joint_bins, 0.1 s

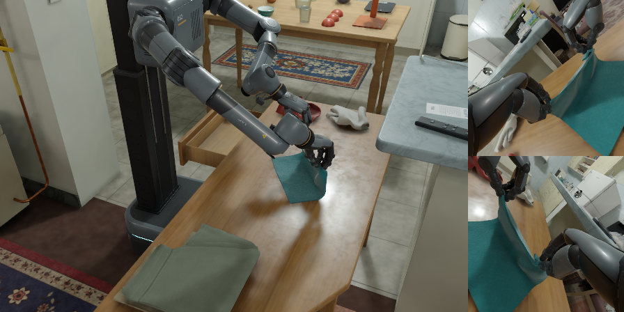R joints 73 58 -110 58 -2 36 81, 692 -261 837, 13 8 -99, 54 83 14, 0, tips 16 43 122, 24 57 125, 6 58 125, -13 50 121. L joints 64 18 -83 89 19 -84 95, 583 -98 852, 14 8 -99, -99 -8 -15, 0, tips 18 -45 121, 25 -60 124, 6 -60 125, -13 -53 121. Torso joints 637. Base. Camera 884 -1415 1657, -32 76 -57, 93 38 -1

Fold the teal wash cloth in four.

122 129 133 129 131 127 120 0 128 128 128 128 128 128 128 128 128 128 128 128 128 124 124 125 125 127 131 0 128 128 128 128 128 128 128 128 128 128 128 128 128 128 128 128
